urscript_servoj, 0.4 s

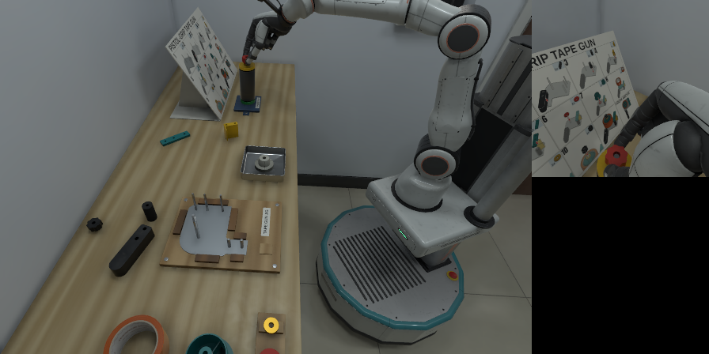R joints 50 6 87 -29 49 51, 502 -529 1044, 48 -8 -88, -11 -99 3, 11, tips 20 45 176, 21 91 178, 10 64 89, -14 60 80, -31 59 73. Torso joints 305. Base. Camera 815 475 1481, -26 -66 -70, -94 35 2
servoj([0.8692, 0.1074, 1.5173, -0.5086, 0.8540, 0.8904])
rq_move(235)
set_thumb([0.020, 0.045, 0.176])
set_index([0.021, 0.091, 0.178])
set_middle([0.010, 0.064, 0.089])
set_ring([-0.014, 0.060, 0.080])
set_little([-0.031, 0.059, 0.073])
set_torso([0.305])
set_base([0.000, 0.000, 0.0000])

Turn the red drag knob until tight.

servoj([0.7534, 0.1461, 1.4690, -0.8996, 1.0862, 1.3151])
rq_move(255)
set_thumb([0.025, 0.074, 0.165])
set_index([0.026, 0.061, 0.167])
set_middle([0.009, 0.063, 0.090])
set_ring([-0.015, 0.061, 0.079])
set_little([-0.030, 0.059, 0.073])
set_base([0.000, 0.000, -0.0005])
